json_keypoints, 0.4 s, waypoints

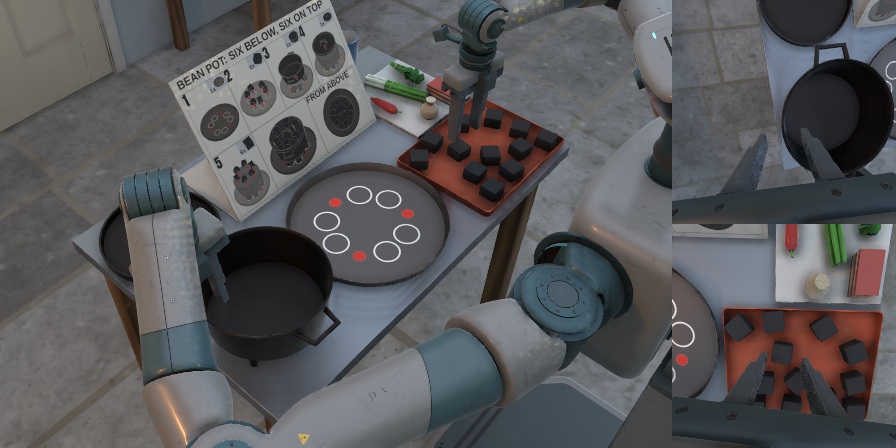R 495 -234 75, 0 0 -100, -12 -99 0, 54. L 493 461 165, 0 -13 -99, 0 -99 13, 54. Base. Camera -74 797 1040, 45 -50 -74, -74 -67 0
{"right": {"points": [495.2, -234.5, 195.3, 499.1, -197.8, 75.2, 490.2, -271.2, 75.3]}, "left": {"points": [492.7, 476.4, 284.4, 492.7, 424.6, 170.0, 492.9, 497.9, 160.7]}, "base": [0.0, 0.0, 0.000]}

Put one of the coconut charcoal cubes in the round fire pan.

{"right": {"points": [495.3, -231.3, 144.6, 501.0, -194.8, 24.6, 491.4, -268.1, 24.6]}, "left": {"points": [492.6, 476.5, 284.4, 492.7, 424.7, 170.0, 492.9, 498.0, 160.7]}}
